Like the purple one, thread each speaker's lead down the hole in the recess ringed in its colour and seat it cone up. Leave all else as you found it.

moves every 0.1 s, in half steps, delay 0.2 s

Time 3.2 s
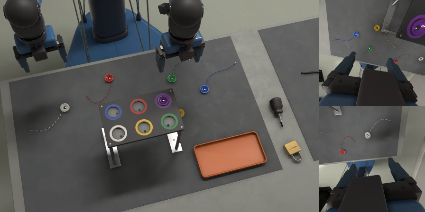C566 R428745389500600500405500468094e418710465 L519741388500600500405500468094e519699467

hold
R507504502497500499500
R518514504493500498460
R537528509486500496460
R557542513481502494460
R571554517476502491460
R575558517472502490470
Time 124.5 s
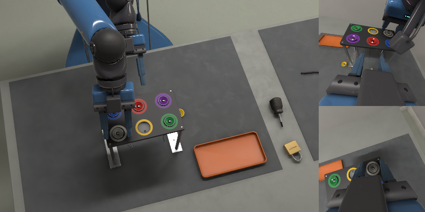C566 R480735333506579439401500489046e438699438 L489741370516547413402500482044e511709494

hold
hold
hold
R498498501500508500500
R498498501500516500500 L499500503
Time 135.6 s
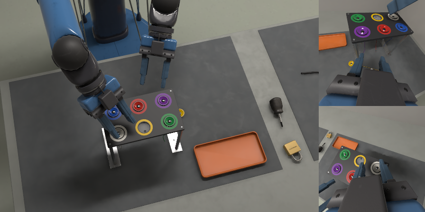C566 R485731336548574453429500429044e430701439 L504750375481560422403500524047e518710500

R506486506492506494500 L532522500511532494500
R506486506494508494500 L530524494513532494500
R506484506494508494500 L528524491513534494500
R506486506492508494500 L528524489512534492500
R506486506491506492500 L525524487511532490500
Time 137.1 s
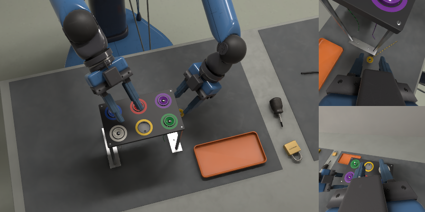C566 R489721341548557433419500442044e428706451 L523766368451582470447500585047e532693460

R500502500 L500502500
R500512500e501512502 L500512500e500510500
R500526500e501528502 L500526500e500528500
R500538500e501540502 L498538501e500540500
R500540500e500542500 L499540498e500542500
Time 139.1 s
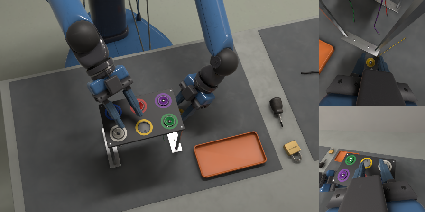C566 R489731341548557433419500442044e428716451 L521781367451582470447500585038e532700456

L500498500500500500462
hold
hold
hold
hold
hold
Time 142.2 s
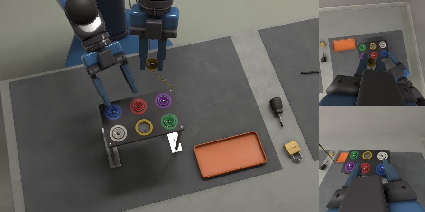C566 R483725353540555426412500452064e424719463 L501693355498586450400500503027e510694448

R536508474501506502500 L489512442499476498500
R529506478501506502500 L489510461498482501500
R522502484 L490506476498488501500
R513500489500502500500 L494504487500494500500
L496502495500498500500
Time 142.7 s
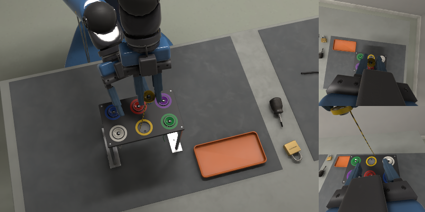C566 R492727347536556425410500457064e430717456 L499695338510587451402500480027e506681438

L500502500
hold
R500500500
hold
hold
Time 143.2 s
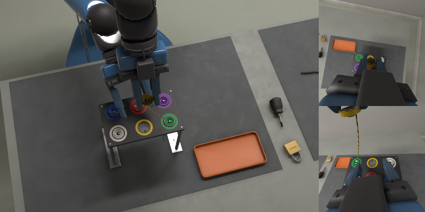C566 R493727346535556425409500458064e431717455 L499696337511587451402500478027e505679437

hold
hold
hold
hold
hold
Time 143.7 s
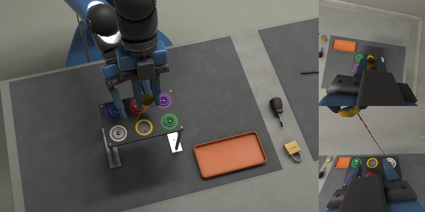C566 R493727346535556425409500458064e431717455 L499696337511587451402500478027e505679437

hold
hold
hold
hold
hold
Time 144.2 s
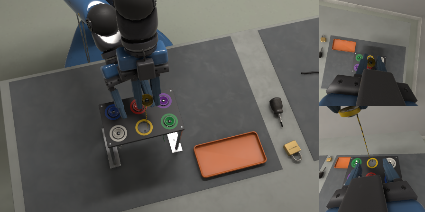C566 R493727346535556425409500458064e431717455 L499696337511587451402500478027e505679437

hold
hold
hold
hold
hold
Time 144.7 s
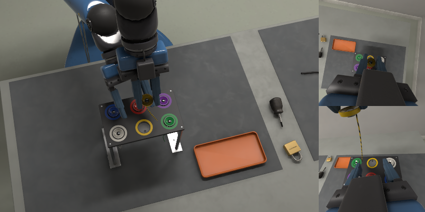C566 R493727346535556425409500458064e431717455 L499696337511587451402500478027e505679437

hold
hold
hold
hold
hold
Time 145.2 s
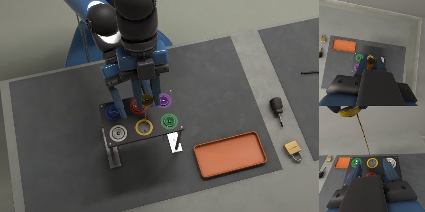C566 R493727346535556425409500458064e431717455 L499696337511587451402500478027e505679437

hold
hold
hold
R504500494497500499480 L500500500
R508502485495500497460 L503504501
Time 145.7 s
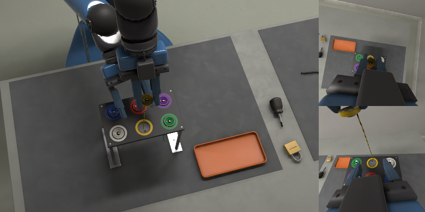C566 R493727346535556425409500458064e431717455 L499696337511587451402500478027e505679437

R513502475492500496460 L503506501
R515502468491500497460 L503506501
R516500465492500496464 L503504501
R517500467495500497500 L503504501
R513500475497500499500
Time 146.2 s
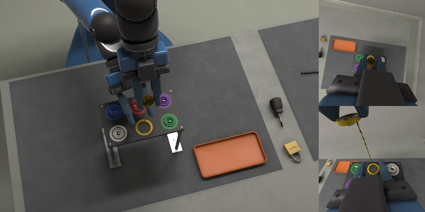C566 R496728340536550422409500458034e432716452 L499697337511587451402500478027e505680437

R508500485
R502498493
hold
R500498500
R500498500500500500481
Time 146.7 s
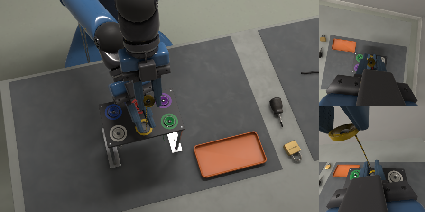C566 R498728334537549421409500458019e435714448 L499697337511587451402500478027e505680437

hold
hold
hold
hold
hold
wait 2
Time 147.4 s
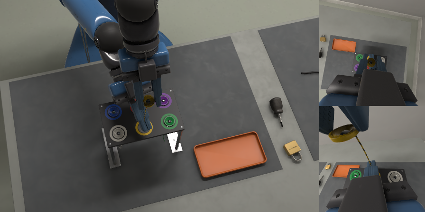C566 R498728334537549421409500458000e435714448 L499697337511587451402500478027e505680437

hold
hold
hold
hold
hold
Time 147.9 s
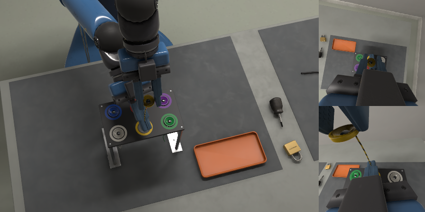C566 R498728334537549421409500458000e435714448 L499697337511587451402500478027e505680437

hold
hold
hold
hold
hold
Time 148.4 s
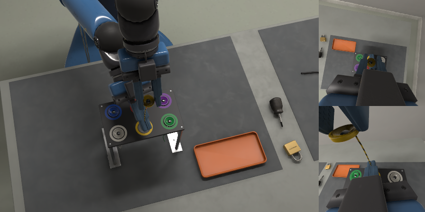C566 R498727334537549421409500458000e435714448 L499697337511587451402500478027e505680437

hold
hold
hold
hold
hold
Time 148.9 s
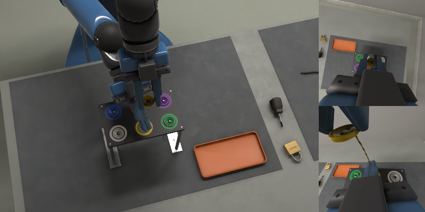C566 R498728334537549421409500458000e435714448 L499697337511587451402500478027e505680437

hold
hold
hold
hold
hold
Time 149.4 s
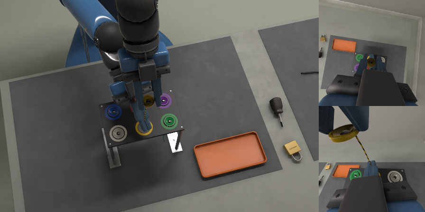C566 R498728334537549421409500458000e435714448 L499697337511587451402500478027e505680437

R500504500 L501504502
R500510500 L501508502
R500512500 L500510500
R500512500 L500510500
R500512500 L500510500
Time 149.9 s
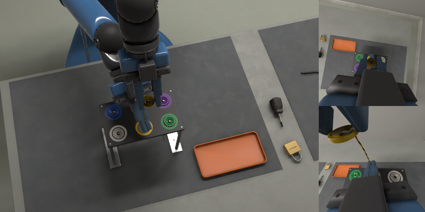C566 R498729334537549421409500458000e435714448 L499699338511587451402500478027e505681438

R501512502 L501510502
R501510502 L501510502
R501508502500500500513 L500508500
R500506500 L500504500
hold
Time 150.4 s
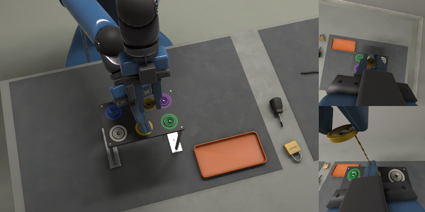C566 R498732334537549421409500458000e435714448 L500702338511587451402500478027e506682439

hold
hold
hold
R499498503500500500531
R494496513 L498502501
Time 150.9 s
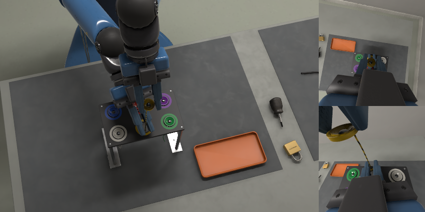C566 R498733334537549421409500458013e435714448 L500702338511587451402500478027e506682439

R487496525 L498506501
R484490535503500501500 L498510501
R482482540508500504500 L497512499
R483478537509500503500 L496510499
R487478532509500503500 L497508499
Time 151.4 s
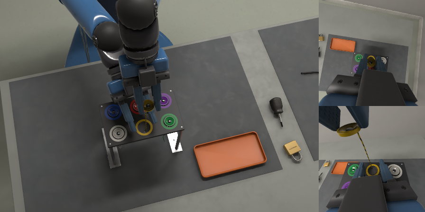C566 R496731340537550422409500458044e432716453 L499704337511587451402500478027e506683439

R492482520506500504500 L500506500
R496490508503500503500
L500500500
hold
hold
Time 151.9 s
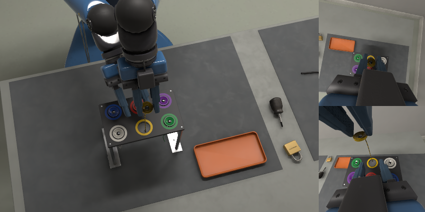C566 R493727346535556425409500458044e431717455 L499706337511587451402500478027e505683439

hold
hold
R492502501500498500500 L500504500500498500500
R484506501499496498500 L500510500498494501500
R469512502497492499500 L501518502497490499500
R456518502497488499500 L499524503497486499500
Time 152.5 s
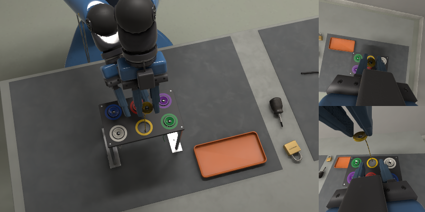C566 R492727346535556425410500457044e431717455 L499706337511587451403500477027e505683439

R450516502497484499500 L498530501497482499500
R446514501497482499500 L499536503497480499500
R444508497497482499500 L499540503496480499500
R444502497500482500500 L501544502495478497500
R446494497501480502500 L501544502495476497500
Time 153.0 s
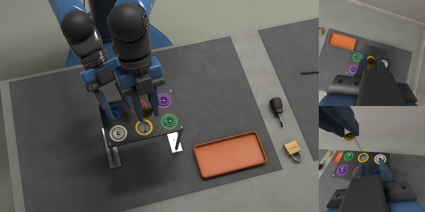C566 R481731346545554429416500446044e424719459 L499713337519585452407500464027e503685441

R448492494501478502500 L499546503495474497500
R447488492503478501500 L499548503497474497500
R448488494503480501500 L501546502497474497500
R454490496501482502500 L499540503497478499500
R465492497501486502500 L499530503497482499500
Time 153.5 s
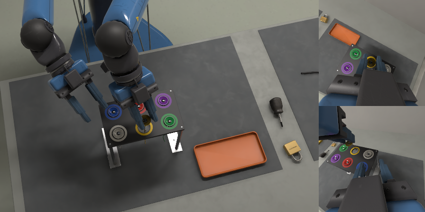C566 R466730345558555439428500431044e420718457 L499726338532583454418500443027e500685442

R480494498503492501500 L500518500497490499500
R494498500 L501508502498496501500
R500498500
L501498502500500500500
hold
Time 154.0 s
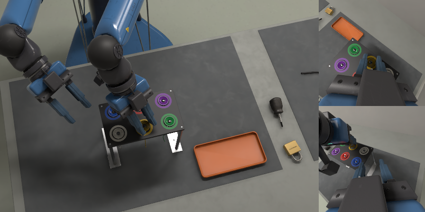C566 R458728344564556447436500423044e417717452 L499734338539581457427500432027e498682440

hold
hold
hold
hold
L499504498
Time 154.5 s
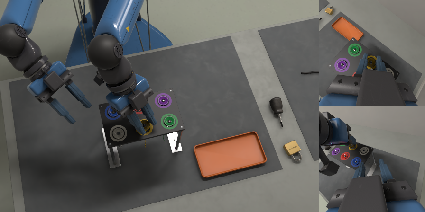C566 R458728344563556447435500424044e417717452 L499734338539581457427500432027e498681440

L499508498
L498510501
L498510501
L500506500
hold
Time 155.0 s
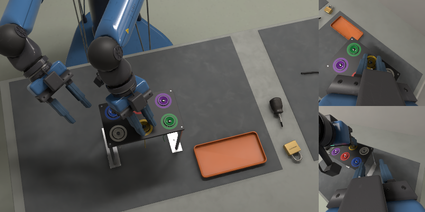C566 R458728344563556447435500424044e418717452 L498735338539581457427500432027e497681439

hold
hold
L500500500500500500510
hold
hold
hold
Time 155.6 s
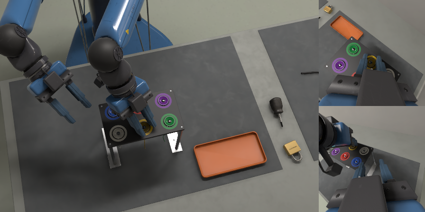C566 R458728344563556447435500424044e418717452 L498736338539581457427500432027e497680439

hold
hold
hold
hold
R499492504 L499488504
R496484508500500500506 L501476508500500500513
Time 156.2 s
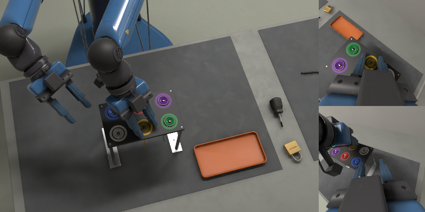C566 R458728344563556447435500424044e417717452 L498736338539581457427500432037e497680439

R496472514 L501458516
R496462518 L502440520
R494456521 L503432522
R494456521 L502432520
R494468515 L501450516
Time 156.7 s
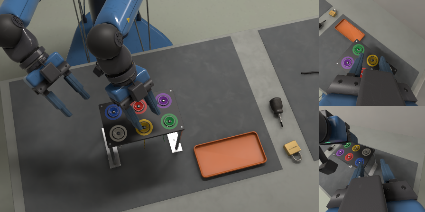C566 R457721347563556446435500424050e417718453 L499725341539581457426499432050e498685442

R496482508 L501470508
R499492503 L501488502
hold
hold
hold
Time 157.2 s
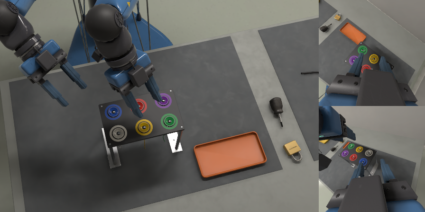C566 R456715350563556447435500424050e417718453 L499716344539581457427500432050e498686444

hold
hold
hold
hold
hold
hold
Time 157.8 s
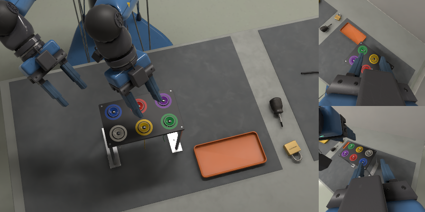C566 R456715350563556447435500424050e417718453 L499716344539581457427500432050e498686444

hold
hold
hold
hold
hold
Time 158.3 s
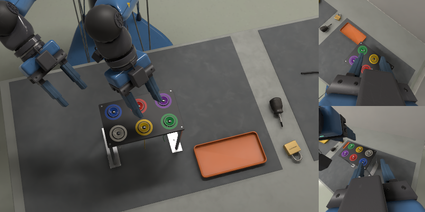C566 R456715350563556447435500424050e417718453 L499716344539581457427500432050e498686444

done
